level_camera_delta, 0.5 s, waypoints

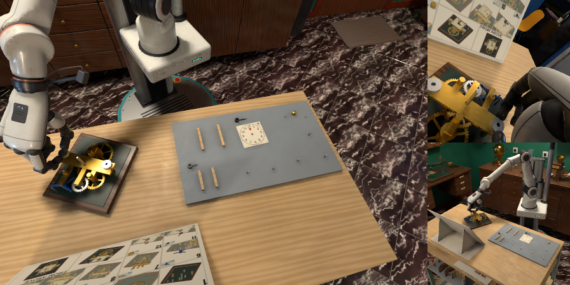R -386 594 282, 1 100 -1, -24 -1 -97, 8, tips 21 45 154, 27 85 157, 9 64 102, -14 59 90, -31 58 81. Base. Camera 661, 4 87 49, 100 -5 0

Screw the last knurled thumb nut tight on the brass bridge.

R502502500500500500508t497495500i505504500m500500499r500500500l501500499 B500500500
